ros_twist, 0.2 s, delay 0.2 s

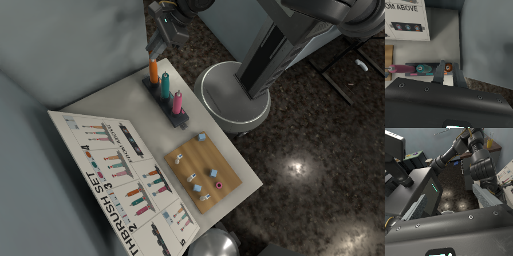R 350 -138 1288, -28 89 -35, 96 29 -5, 110. L 593 30 977, 56 -6 -82, -10 -99 0, 19. Base. Camera 754 425 1500, -27 -24 -93, -87 49 12

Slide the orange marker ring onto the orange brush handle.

right_twist: {linear: {x: 0.000, y: 0.000, z: 0.000}, angular: {x: 0.00, y: 0.00, z: 0.00}}
right_gripper: {position: 0.110}
left_twist: {linear: {x: -0.004, y: 0.001, z: -0.045}, angular: {x: 0.00, y: 0.00, z: 0.00}}
left_gripper: {position: 0.000}
cmd_vel: {linear: {x: 0.000, y: 0.000}, angular: {z: 0.00}}
